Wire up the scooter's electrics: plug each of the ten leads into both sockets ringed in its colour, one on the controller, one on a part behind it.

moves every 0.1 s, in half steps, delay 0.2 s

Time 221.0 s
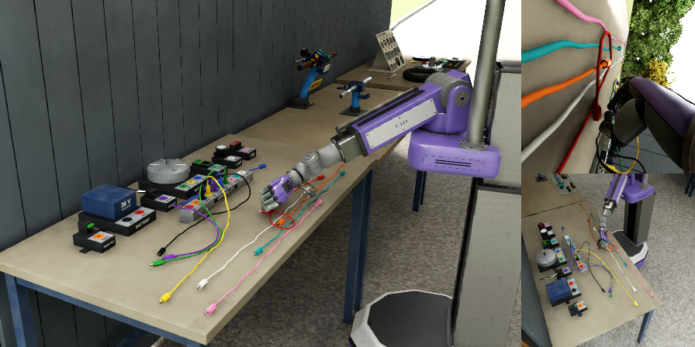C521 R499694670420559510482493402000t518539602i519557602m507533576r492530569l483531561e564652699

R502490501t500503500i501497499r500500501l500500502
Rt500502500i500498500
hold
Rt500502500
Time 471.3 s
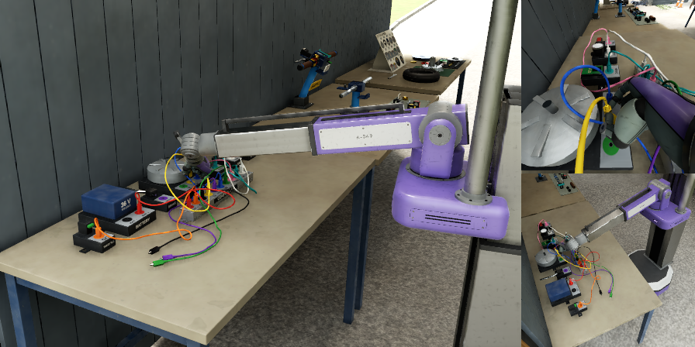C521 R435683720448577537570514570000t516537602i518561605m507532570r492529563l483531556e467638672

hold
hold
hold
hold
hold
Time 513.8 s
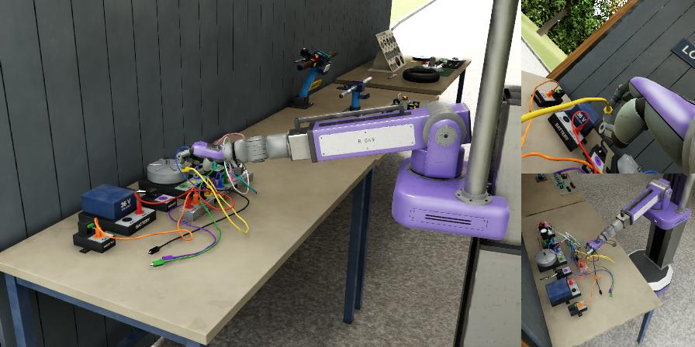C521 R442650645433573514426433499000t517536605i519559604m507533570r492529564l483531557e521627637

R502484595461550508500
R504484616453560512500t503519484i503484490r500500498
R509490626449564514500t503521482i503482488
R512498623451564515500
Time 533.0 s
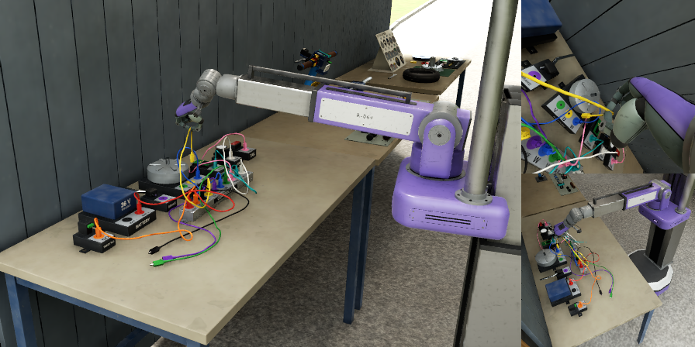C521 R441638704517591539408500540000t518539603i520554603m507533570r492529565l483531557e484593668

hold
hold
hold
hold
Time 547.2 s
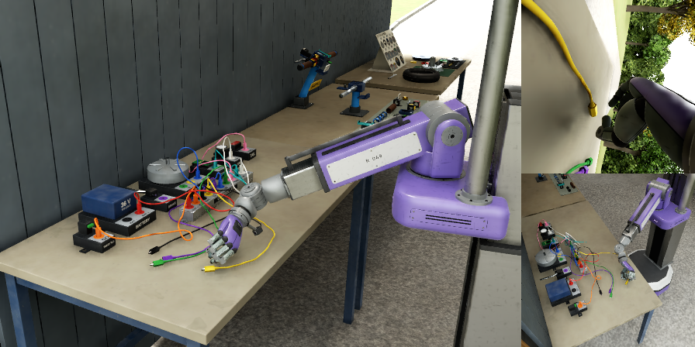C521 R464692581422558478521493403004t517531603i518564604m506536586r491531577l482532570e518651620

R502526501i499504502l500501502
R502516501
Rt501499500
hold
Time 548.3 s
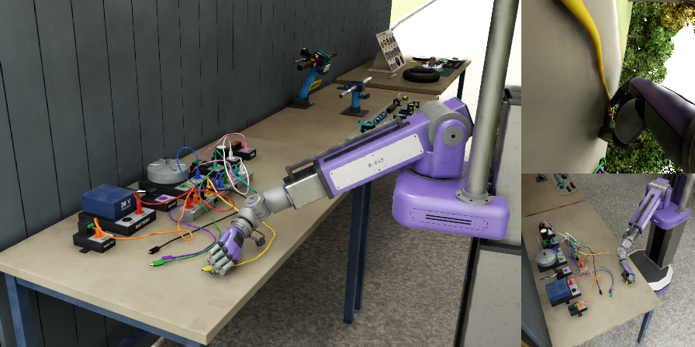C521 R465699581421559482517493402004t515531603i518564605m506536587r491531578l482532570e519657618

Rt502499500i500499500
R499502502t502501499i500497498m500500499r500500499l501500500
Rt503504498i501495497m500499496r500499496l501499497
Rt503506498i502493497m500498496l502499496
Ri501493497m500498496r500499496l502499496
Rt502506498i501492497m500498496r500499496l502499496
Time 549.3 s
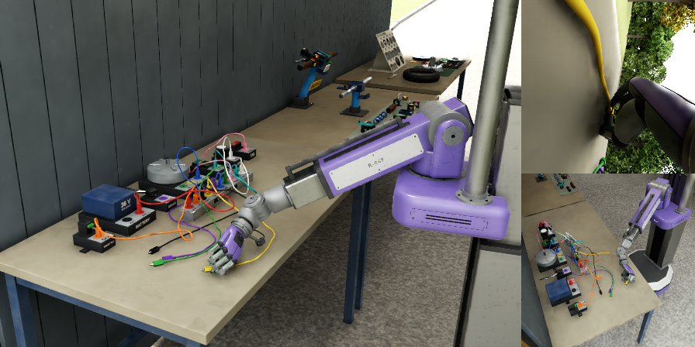C521 R465699581421559482517493402000t516535603i519561604m506533580r492530573l484531564e519657618

Rt502506497m500499496r500499496l500500498
Rm500499496r500499496
Rt502508496i502490495m500500497l500501499
Rt503514492i503485490m500501498r500501498l500501500
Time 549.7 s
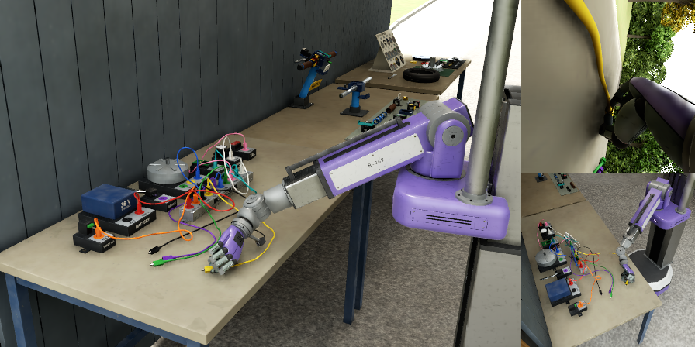C521 R465699581421559482517493402000t516535603i518561604m507532575r492528568l484530559e520657618

Rt504519488i505480486r500501498
Rm500501498r500501498l500501500
Rt504521487r500500497
R499498502
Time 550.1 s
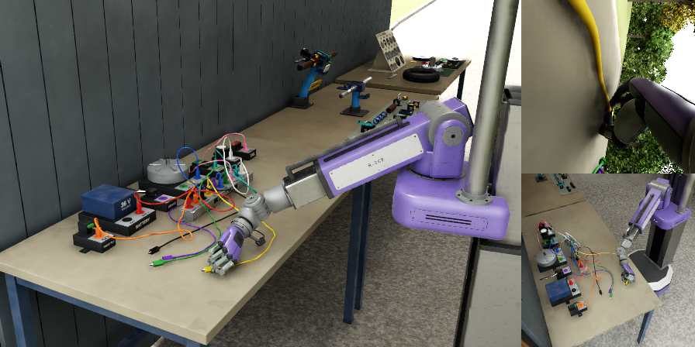C521 R465699581421559482517493402000t516535604i519560603m507532572r492529566l483531558e519657618

Rl501500500
hold
hold
hold
R502496501
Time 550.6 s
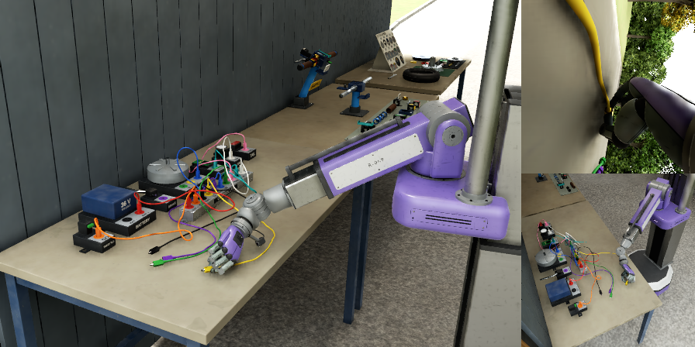C521 R464699581421559482517493402000t515535604i519559603m507533570r492529564l483531557e519657618

R502488501
R502478501t505521485m500500499r499500498
R502474501t504520485i503485490
R502474501t503516488i502492496m500499499l500500499
R502482501t501512490i500498501r500500498
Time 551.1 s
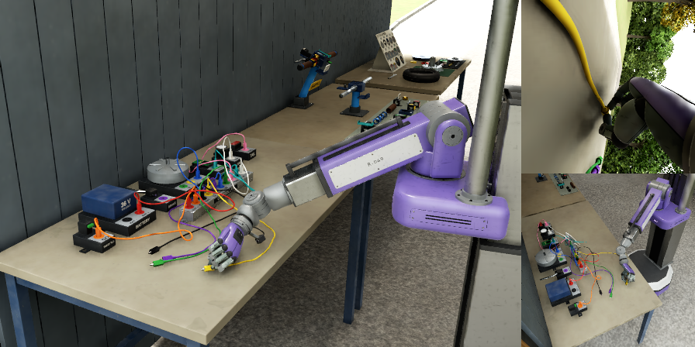C521 R464696581421559482517493402000t517535606i520555601m507533570r492529564l483531557e520655618

Rt501507497i500495499
Rt502509496i500493497l501500501
Rt503512493i502490493
Rt503515490i502488491m500501500
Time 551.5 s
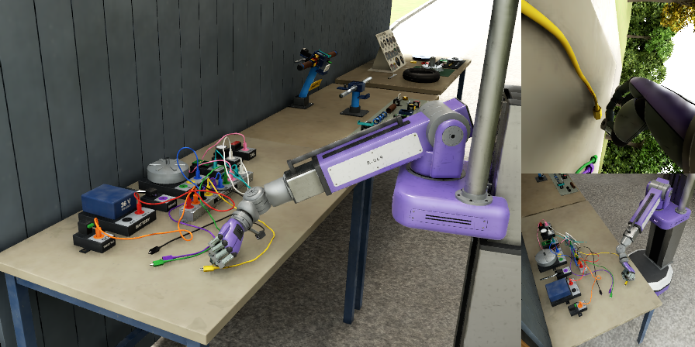C521 R464693581421559482518493402000t517542602i521552600m507532569r492528563l483531556e520652618

Rt503517488i503486489
Rm500500501r499500500l500500502
Rt502507494i501494495m500500503r500500503l501499504
Rt501493500i499508501m499502511r499501510l500501507
Rt500486503i498516504m499503512r500501508l500501509
Rt500486504m499504510
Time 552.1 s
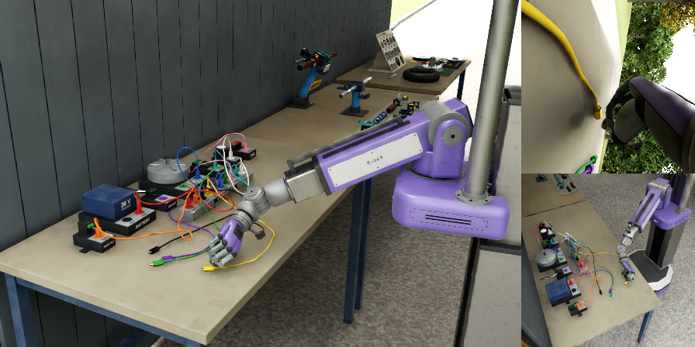C521 R464693581421559482518493402000t516543602i520552601m507532570r492528565l483531557e520653618

Rt500490503m500502508r500501503
Rt501496500i499503501m500501505r500501503l500501502
Ri499501500m500500502r499501503l500501502
Rt500500499m500500501r499501503l500501502
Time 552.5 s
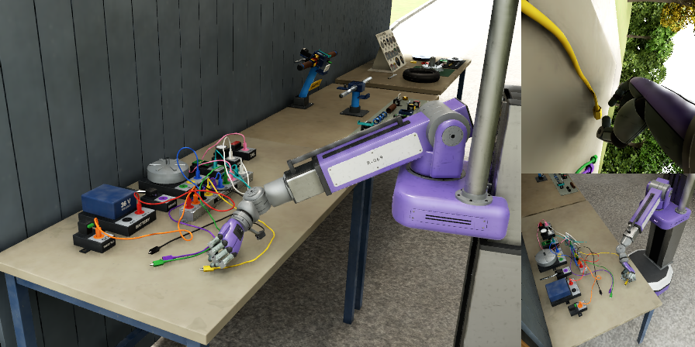C521 R464693581421559482518493402007t517529605i519567605m506536584r492530574l482531565e520653618

Rl500501502
Rl500500502
hold
Rt500501500
R502500501l500500501
R500506503
R500514503503498500500l500500502
R500520503504498501500
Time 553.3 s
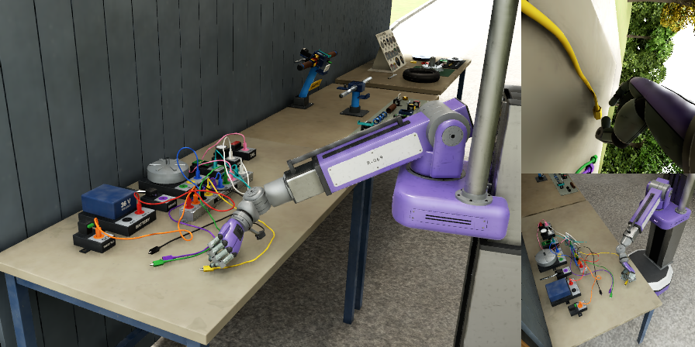C521 R464694581421559482518493402008t517529604i518568605m506536587r491531578l482532569e520653618

R500522503504498501500
R500520503504498501500
R500514503
R500508503
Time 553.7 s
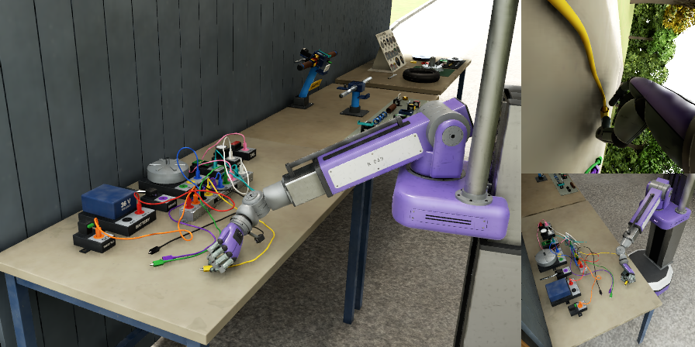C521 R464698582421559482519495402008t517529604i518568605m506536587r491531578l482532570e519656618

Rt502500500
Rt502504499i501495498m500499497r500500497l501500498
Rt503507498i502491497m500498496r501499496l502499496
Rt503508498i502490496m500498496r501499496
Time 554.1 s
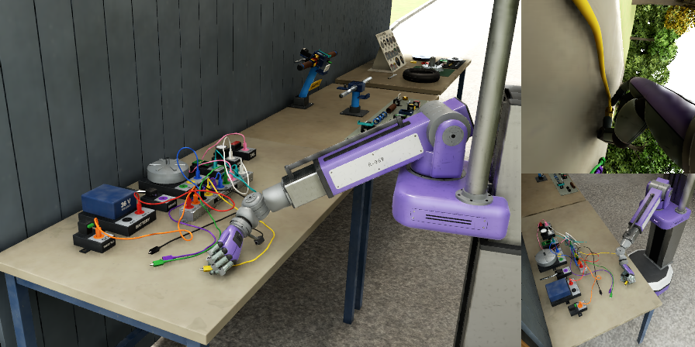C521 R464699582421559482519496402007t516530603i517568605m506536587r491531578l482532570e519657618

R500506503m500498496r500499496l502499496
R500508503i501494498m500498496r500499496l501499496
Ri501495499m500499496r500499496l501499496
Ri501494499m500499496r500499496l501500496
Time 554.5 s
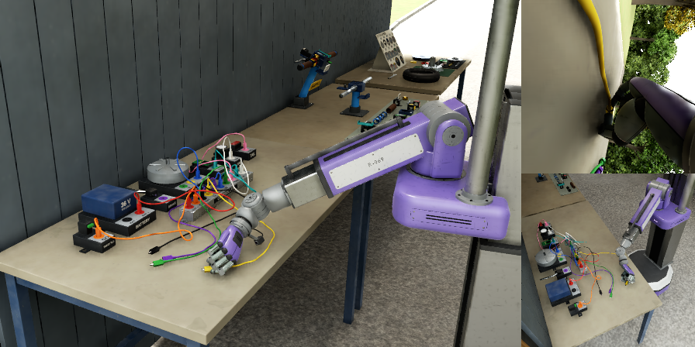C521 R464699582421559482519496402000t516535602i518563603m506533581r492530574l483531565e519657618

Rt502504499m500499496r500499496l501500497
Rt502505499i501493498m500499496r500499496l500500497
Rm500499496r500499496
R499504502
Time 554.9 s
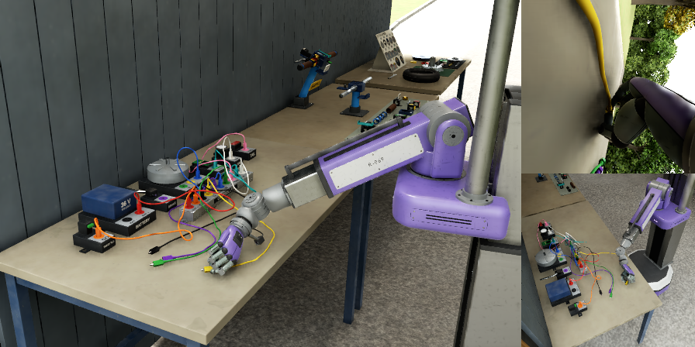C521 R464699582421559482519496402000t517536602i518563603m507532576r492529569l484530560e519657618

R499492502m500500497r500500496l500501499
R499478502
R500468503t501506498m500501498l500501499
R503470502t500504498i501497499m500501498r500501497
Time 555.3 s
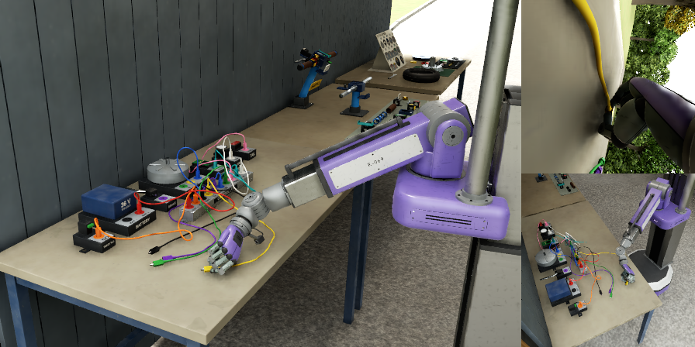C521 R464698582421559482519496402000t518535603i518562604m507531572r492528566l483531557e519656618

R502480501t499503498i500498500m500501500r500501498l501500502
Rm500501502r500501500l501500503
R502498501m500501503r499501501l501500504
Rm500500503r499500501
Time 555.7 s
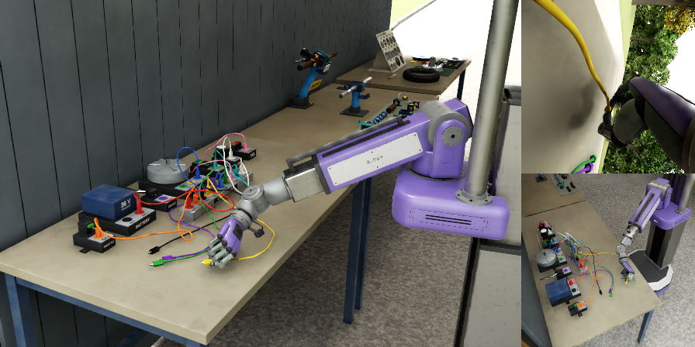C521 R464693582421559482519496402000t517535603i518562604m507532571r492529564l483531557e519652618

hold
hold
hold
R500500503
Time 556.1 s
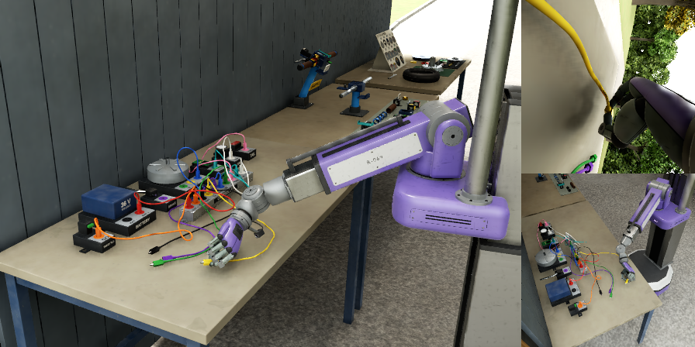C521 R464693582421559482519496402000t517535603i518562605m507533574r492529567l483531559e519652618

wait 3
R502496501t501504498i501496498m500501502r500501500l500500502
R502494501t501507497i501493497m500500501r500500499
R502492501t501509495i502491495m500500499r500500497l501500500
R502490501m500500497r500500496l501500498
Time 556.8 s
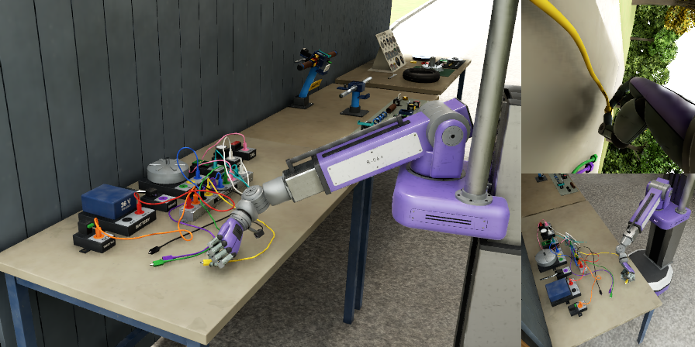C521 R464694582421559482519496402000t517535603i518562605m507533574r492529567l483531560e519652618

R503490502t501511494i502491495m500500496
R503490502i501492496r500500497l501500499
R502492501m500500498
hold
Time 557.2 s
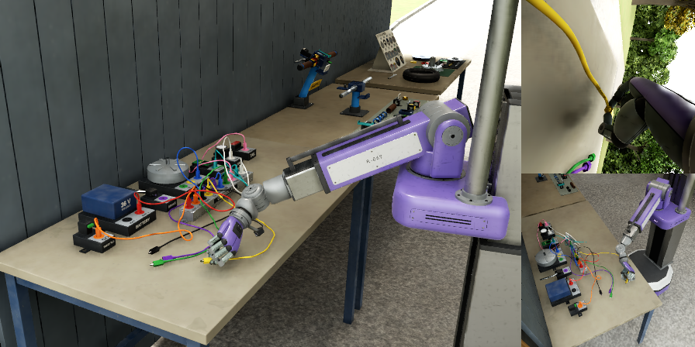C521 R464692582421559482519496402000t517536603i519561603m507533572r492529565l483531558e519650618

R502496501
hold
hold
hold
R502494501
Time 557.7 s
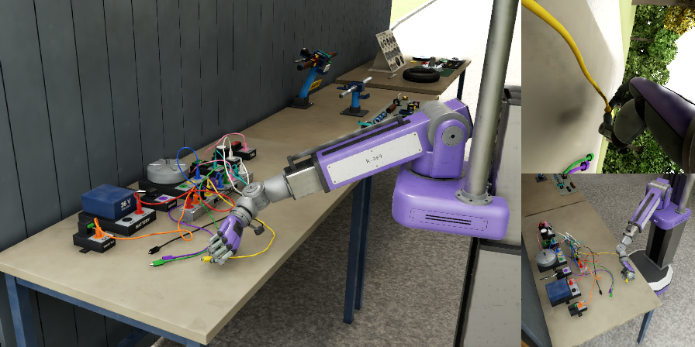C521 R464691582421559482519496402000t517536604i519561603m507533570r492529565l483531557e519650618

R502488501
R502478501
R500470503
R502470507500500497500
R501474511498502493500
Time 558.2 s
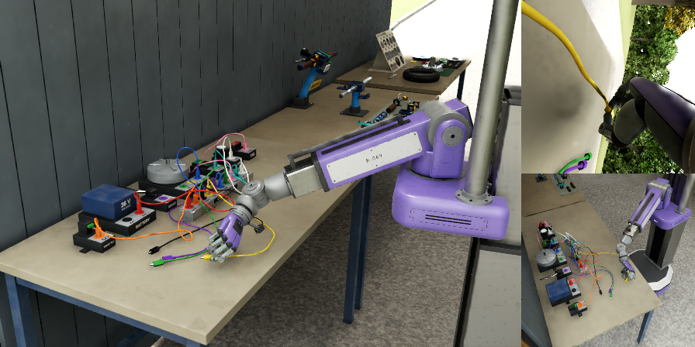C521 R464689582421559482519496402000t517536604i519561603m507533570r492529565l483531557e519648618

R501476518496504489500
R502476524495506486500
R501474531493508482500
R502472537491510478500
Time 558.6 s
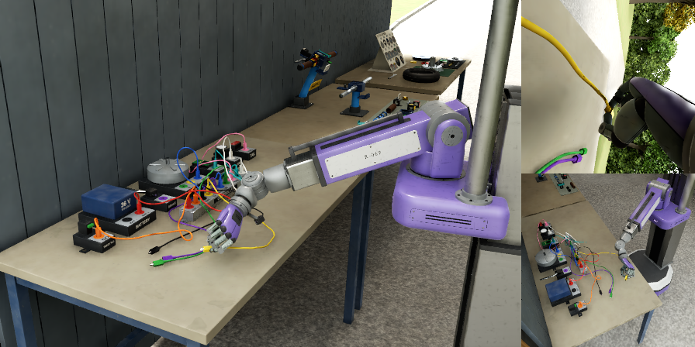C521 R464684584424562483518494402000t517536604i519561603m507533570r492529565l483531557e519643620

R501470544490514474500
R501466551488518473500t501511493i501493498
R502464557488524470500
R502462562487532467500
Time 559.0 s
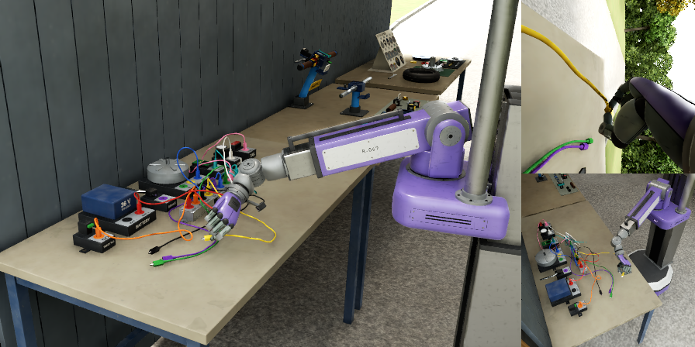C521 R464679591433573484509487401000t517536604i519561603m507533570r492529565l483531557e517636626

R504462571488542466500i502492496
R503460578490552464500
R504460584488560463500t502512492i502489494
R503462588488566460500t502514490i502487493
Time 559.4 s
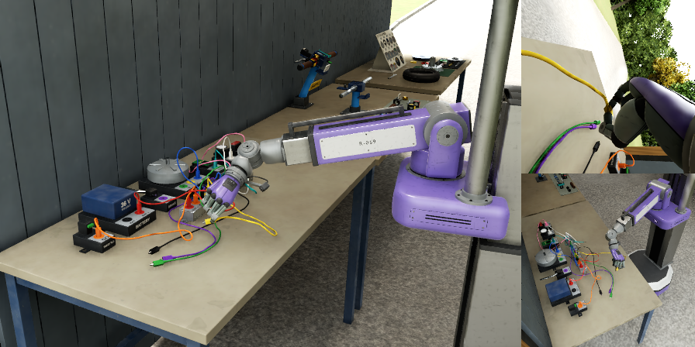C521 R465672604449585491483479404000t517537603i518562605m507533570r492529565l483531557e517628634

R503464588488566460500t502516489i502486492
R503464588486568462500t502518487i503484491
R503466588484570465500t502519486i501483489
R503468588482572468500t503520484i501483488
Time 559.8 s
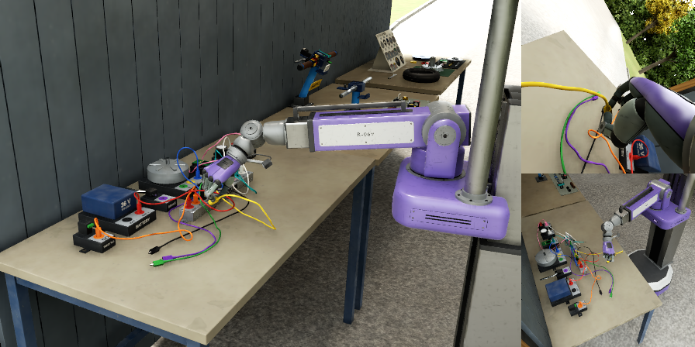C521 R466665623474596501438483424000t518537603i521560604m507533570r492529565l483531557e518617641

R502472590482574471500
R500474588482576474500i503484489
R500478586483576477500
R501480587483580479500
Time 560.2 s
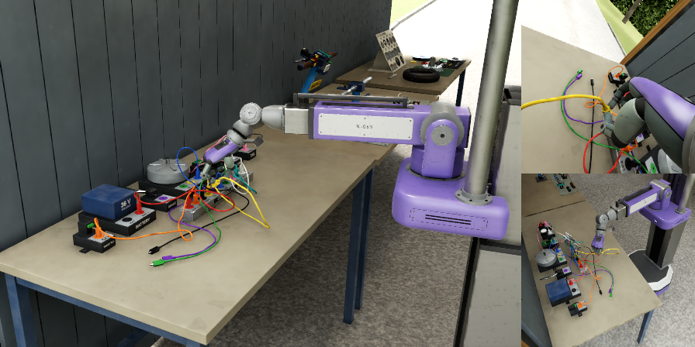C521 R466658641497600495406496467000t517537604i519559604m507533570r492529565l483531557e517609649

R499484587485580483500
R497488586487582485500
R495492585489582489500t503520482
R494496584490584493500
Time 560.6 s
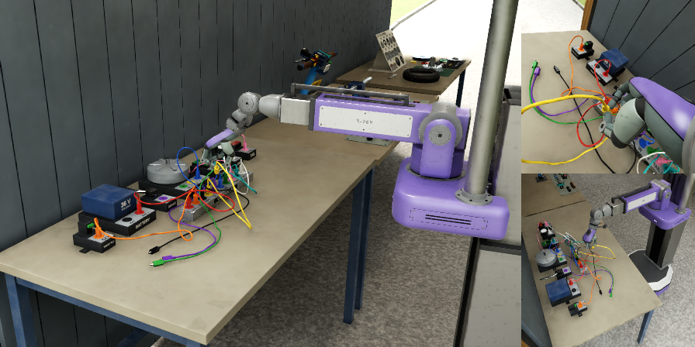C521 R466654658506598481403510522000t517538604i519559604m507533570r492529565l483531557e515603657

R491500584492584497500
R488502581493582500500
R485504582495584504500
R482506579500584507500
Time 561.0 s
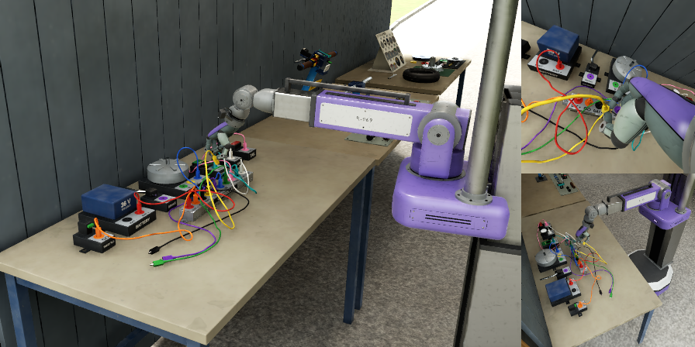C521 R464653675497596471433519571000t517538604i519559604m507533570r492529565l483531557e510602663

R476510577504582508500
R471512576507582510500t502521481i503484491
R467514573510580513500
R463516568513574515500
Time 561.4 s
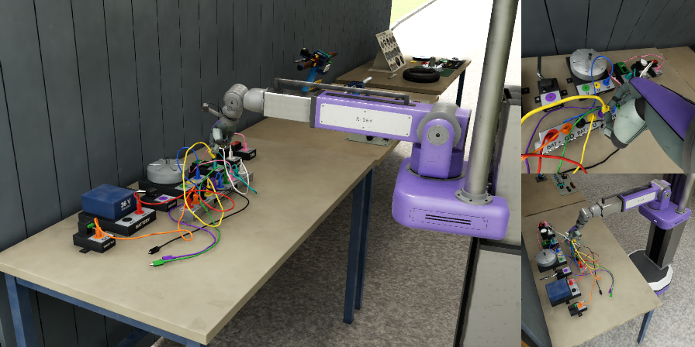C521 R459654692477594477483520597000t517538604i519559604m507533570r492529565l483531557e502603668

R459518560515566517500
R459518550514556518500
R460518542513548520500
R462518536514542518500
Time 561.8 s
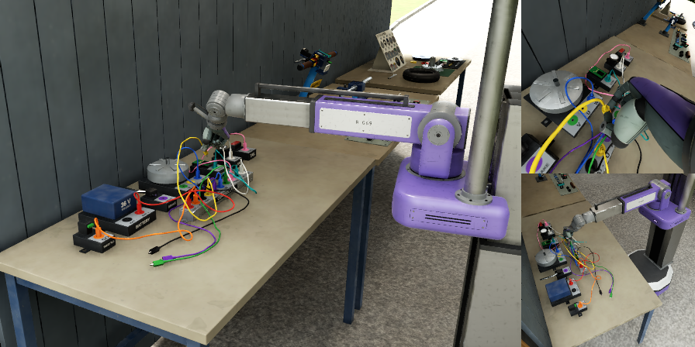C521 R450658707460592501533514593000t517538604i519560604m507533570r492529565l483531557e488608671

R465520529512536517500t503519482i502485491m500500499r499500498l500500499
R469518524511530516500t502515486i501490495m500499499
R474518518511522516500t502510490i500495498r500499497l500500499
R479518514510518513500r500500498
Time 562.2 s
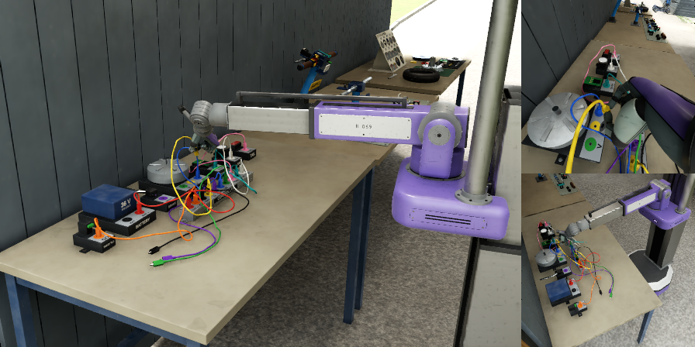C521 R441661716452585522559512580000t517538604i520560604m507533570r492529564l483531557e475616672

R485524509507514510500r500500499
R490534507505510506500i501492496l501500501
R496550505
R499558502t500505501i502490493m500501500
